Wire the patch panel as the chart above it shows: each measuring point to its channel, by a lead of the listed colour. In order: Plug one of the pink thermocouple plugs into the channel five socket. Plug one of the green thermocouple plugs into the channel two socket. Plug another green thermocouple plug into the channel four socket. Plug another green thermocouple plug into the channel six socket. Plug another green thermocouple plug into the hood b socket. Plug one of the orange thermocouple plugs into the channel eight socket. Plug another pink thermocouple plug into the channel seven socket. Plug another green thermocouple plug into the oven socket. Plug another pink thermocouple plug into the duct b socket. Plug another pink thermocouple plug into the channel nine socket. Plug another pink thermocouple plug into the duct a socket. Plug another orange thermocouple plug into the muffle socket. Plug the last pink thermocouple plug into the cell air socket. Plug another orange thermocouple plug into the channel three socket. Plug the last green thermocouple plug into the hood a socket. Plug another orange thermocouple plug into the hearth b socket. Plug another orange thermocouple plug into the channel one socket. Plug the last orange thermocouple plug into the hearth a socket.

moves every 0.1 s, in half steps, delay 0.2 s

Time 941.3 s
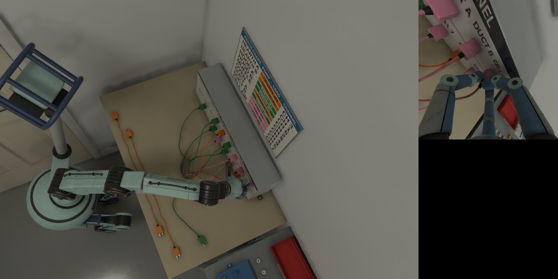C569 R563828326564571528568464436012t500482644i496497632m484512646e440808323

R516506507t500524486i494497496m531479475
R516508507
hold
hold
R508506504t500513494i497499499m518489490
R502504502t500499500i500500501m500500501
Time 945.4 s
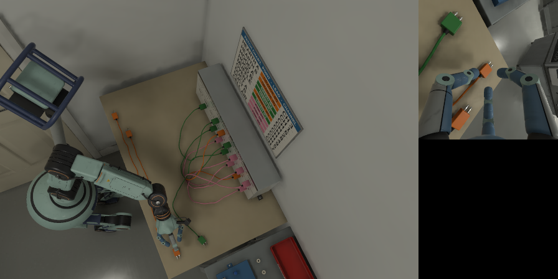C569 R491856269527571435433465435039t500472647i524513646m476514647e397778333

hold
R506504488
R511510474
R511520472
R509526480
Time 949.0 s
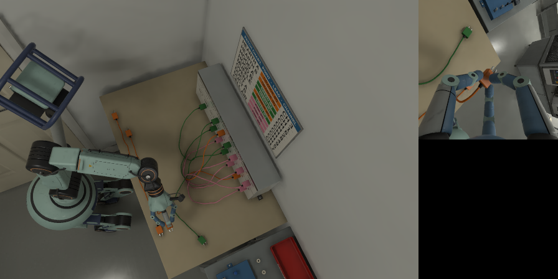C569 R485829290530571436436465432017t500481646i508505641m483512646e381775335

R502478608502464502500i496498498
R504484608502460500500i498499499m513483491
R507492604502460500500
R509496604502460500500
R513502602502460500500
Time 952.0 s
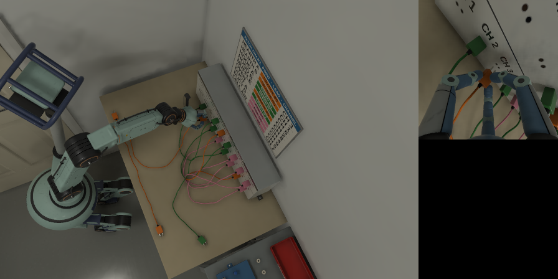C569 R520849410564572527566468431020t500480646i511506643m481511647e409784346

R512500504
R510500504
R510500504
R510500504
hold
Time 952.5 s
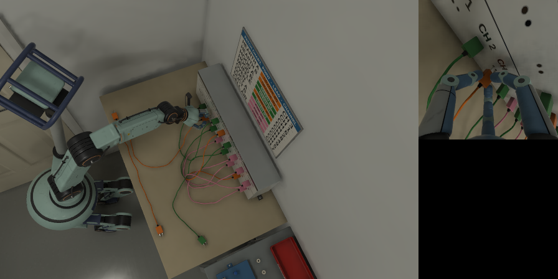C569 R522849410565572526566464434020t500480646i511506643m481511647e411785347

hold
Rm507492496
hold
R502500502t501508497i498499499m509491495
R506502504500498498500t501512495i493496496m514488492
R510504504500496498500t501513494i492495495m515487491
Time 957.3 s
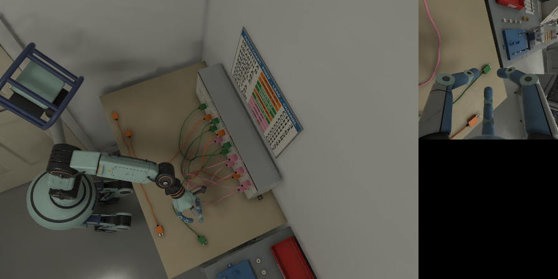C569 R514838292550571450463466414038t500473647i523513647m476514646e398778333

R503558468
R501542482
R502522492
R500508498
R500502500
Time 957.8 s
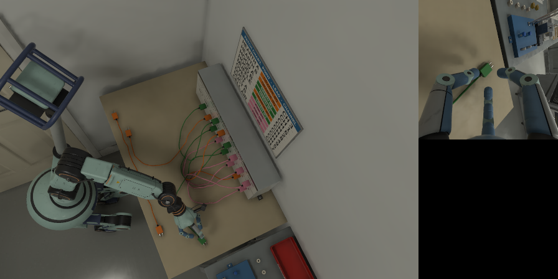C569 R515855280550571450463465414038t500473647i523513647m476514646e405781331

hold
R502500498
R512504490
R519512481
R521520479
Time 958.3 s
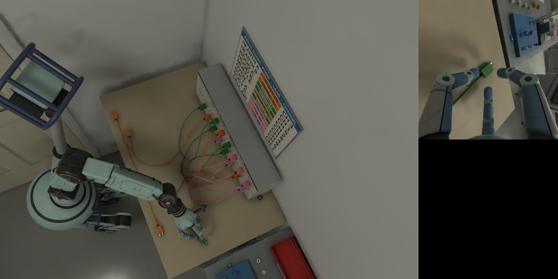C569 R515856279550571450463465414038t500473647i523513647m476514646e405781331

R517524481
R510524490
R504524496
R502518498500502500500
R502512498
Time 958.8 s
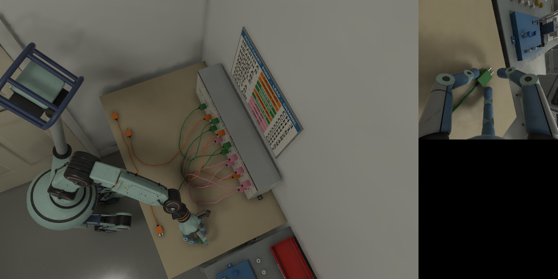C569 R520862275550571450463465414038t500473647i523513647m476514646e411784329

R500512498t500498501
R500510498t500504501i495497500m504497501
Rt500510501i489494500m509494501
Rt500510501i489494500m509493501
R500500498t500501500i497498499m500498499
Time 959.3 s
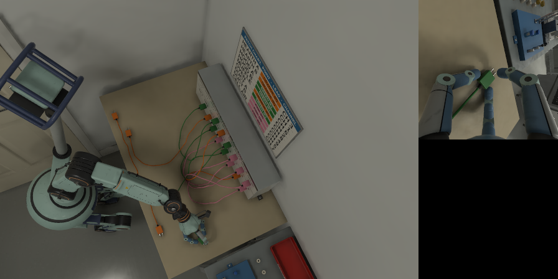C569 R520863275550571450462466414035t500476646i523513647m478514646e412785329

R500494498t500502497i496497496m507492494
R500484500t500509494i490494493m514487490
R498476502t500509495i492495495m512490493
R498472502t500505497i500500499m504493497
R498470502t500505498m502492498
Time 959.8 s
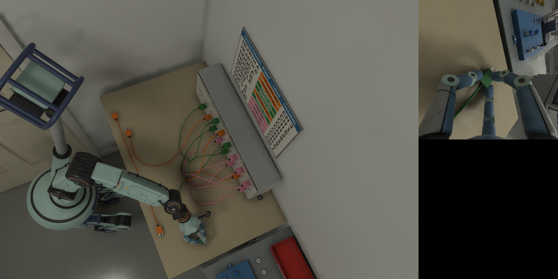C569 R520862274549571450462465414019t500480646i511506643m484512646e412784329

R498472502i504503502
R496478502
R498488502
hold
hold
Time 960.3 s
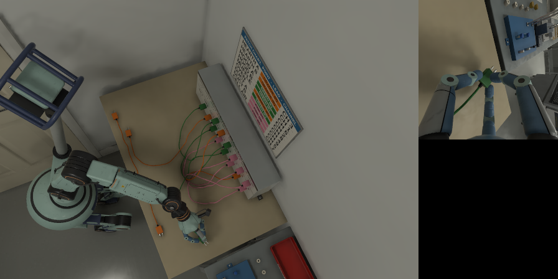C569 R519855275549571450462465414020t500480646i511506643m483512646e409783329

hold
R496474514
R491446532
R484430557
R480432573
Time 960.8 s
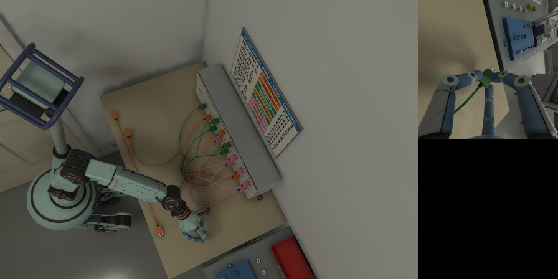C569 R519851277549571449462465414020t500480646i511507643m483512646e408782330

R479434585500498500500t500507497i499499499m504491497
R477440591500496500500t500509496i497498498m506490496
R477448595500488502500t500510496i495497498m508489495
R477454597502478502500t500511495i494497497m510488494
R475460597502472500500t500513494i494497497m512487492
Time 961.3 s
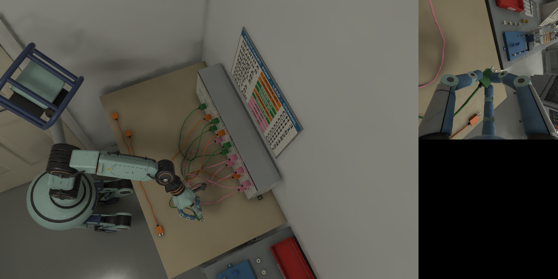C569 R513833299551571450464465413018t500480646i509505642m483512646e397778334

R475462603502470500500t500514493i495497496m514486491
R475468603502468500500i497498498
R477474603502464500500m513485491
R477478605502462500500m512484491
R478482609502462500500
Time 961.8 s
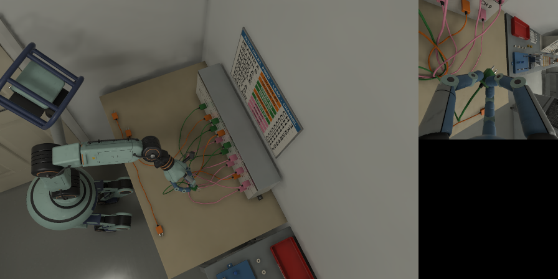C569 R507823326562571466488465407012t500481645i502502638m484513646e384775333

R482488609504462500500
R484492609504462502500t500512494m511483491
R484496611502462502500
R488502610502462500500
R494510610502462500500
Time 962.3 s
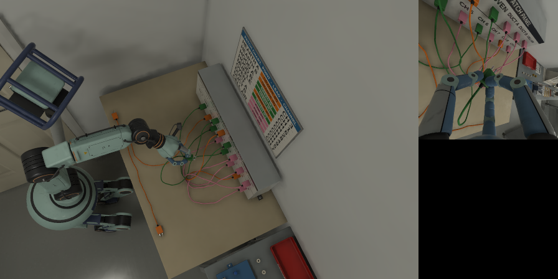C569 R502819356570571490520467408012t500481645i502501638m484513645e379775329

R500514612502462500500
R508520608502464502500m510482492
R518524609504464500500
R533528603504468500500
R549528594502470500500
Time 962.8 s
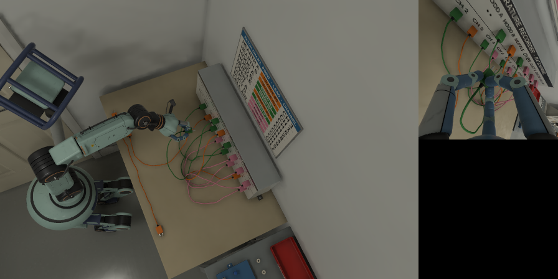C569 R502822386569571513549467419012t500481645i502501638m484512646e385775330

R560524574502478500500
R564518558502484500500
R553510538
R539504523
R520502511t501511495i503501502m508484493
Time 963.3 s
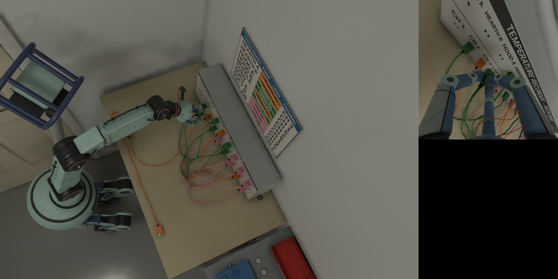C569 R516827407564572527565469431012t500481645i502501638m483512646e401780341

Rt501507498i508504505m503489497
Rt501505498i509505505m502491498
Rt501506498
hold
R502498500498498498500t501506498m506493497
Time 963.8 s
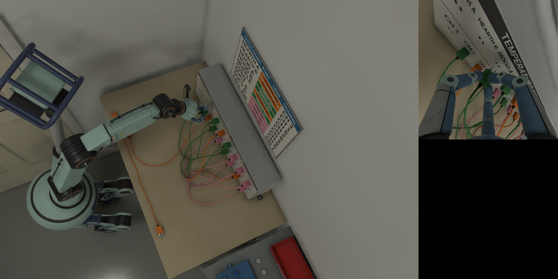C569 R520828409564571528565469431019t500480646i509505642m481511647e406782344

R506498504494494496500
R510498508488492496500
R512498508490494496500
R512500508
R510500504
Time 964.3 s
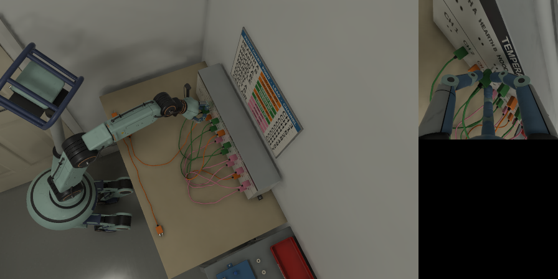C569 R521827410565571527567463435020t500480646i511506643m481511647e407783345

R508502504
hold
R502500502
hold
R502500500t501505498m507493496
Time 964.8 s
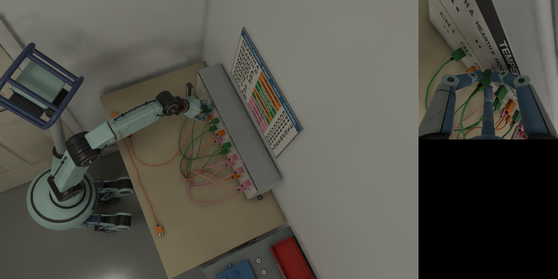C569 R523827411565571526567462436020t500480646i511506643m481511647e409784347

Rt501508496i496498498m511491494
R506502502502500500500t501515493i488494493m519487489
R510504504504500500500t501517491i487493491m521486487
R516506507t501518491i488493492m523483485
R520506509502498500500t501519490i491495494m525479482
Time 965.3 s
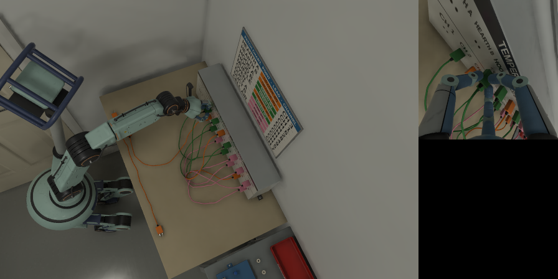C569 R524827411565571527567463436014t500482645i504503639m482512646e410784347

R522506509502498500500t501522488i492495495m528477479
R522506509t500524485i490495492m531476475
R518506507t500525485i491495493m532480475
hold
hold
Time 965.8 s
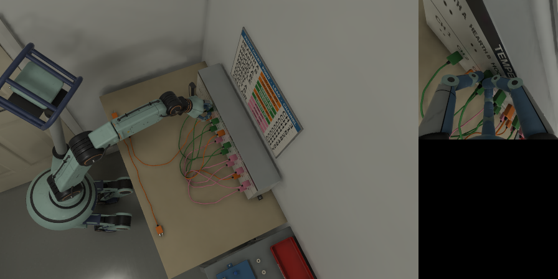C569 R526828412564571528568464436012t500482645i497498634m482511645e412786349

hold
R508504504t500519490i495497496m525484484
R504502500t500507497i498499499m509494496
R500502498t500499500i501500500m499500500
R496500496t500497500i503502501m497501500
R488500492t500495500i505503501m496502500
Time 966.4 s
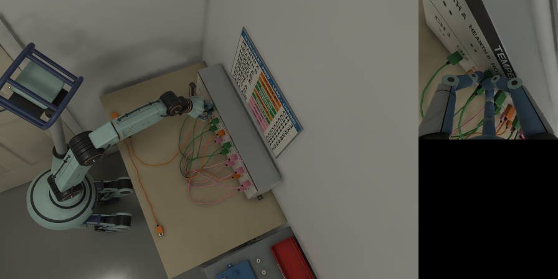C569 R526828412564571529568465436013t500482645i497498633m483513645e412786349

R478496487t500493500i517510508m493501500
R467478473t500492501i519511510m494501501
R463460459500504500500t500496501i518511510m497499501
R458448441500514500500t500499501i512507506
R458448427500524502500i508504503
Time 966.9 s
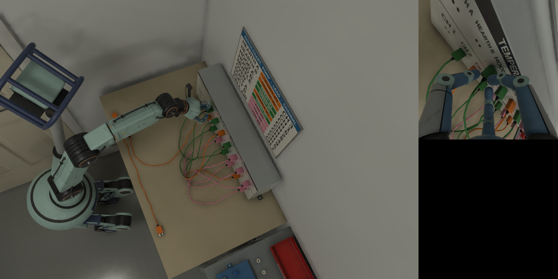C569 R522826409565570529568464436028t500473645i510506640m477515646e407783345

R459452417500532502500i505503501
R461460411500536502500i503502501
R461468409498538500500
R461476405498540500500
R463486409500538502500
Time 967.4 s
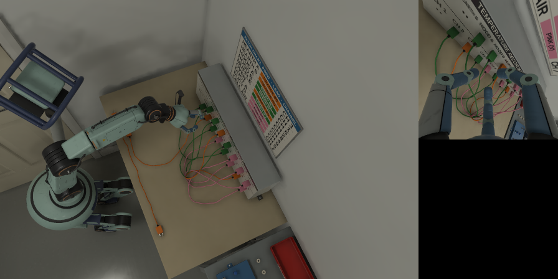C569 R511813389569570514552465422039t500472646i523513646m476514646e393777335

R465492411500540502500
R465498413498540502500
R467504415498540502500
R469510415498540500500
R469516415498540500500
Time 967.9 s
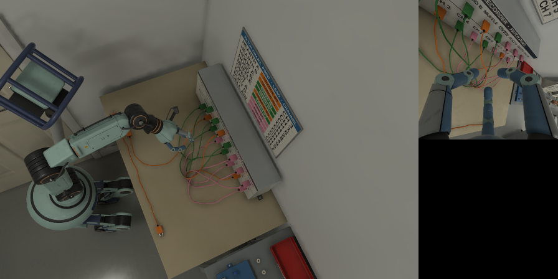C569 R500809364570571489521465409039t500472646i524514647m476514646e381775328

R469520417500540500500
R469522419500538502500
R469528421500538502500
R471534421498540500500
R471538421498540500500
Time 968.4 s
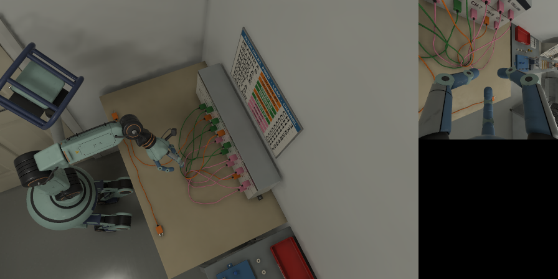C569 R491814341562571466488465407039t500472646i524514647m476514646e374774325

R471544421500540502500
R471550421500540502500
R471554421498538502500
R471562421498538500500
R471568423500538500500
